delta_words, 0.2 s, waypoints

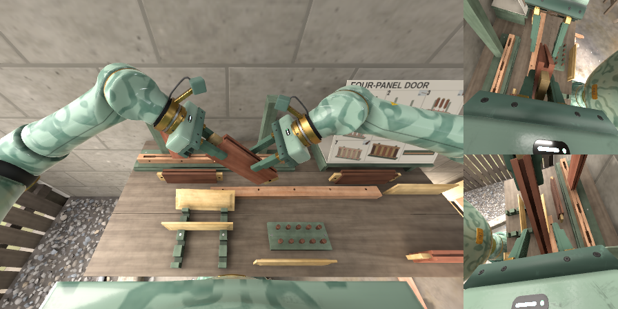R 62 328 248, -71 71 0, 0 1 100, 46. L -25 293 248, 70 71 0, 0 0 -100, 24. Base. Head 0 51. Camera 600, 0 78 62, 100 0 0

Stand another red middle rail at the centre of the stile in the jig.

R right 38 up 17 near 2 tipright 2 L left 4 down 1 away 11 tipleft 3 close 10 E499499
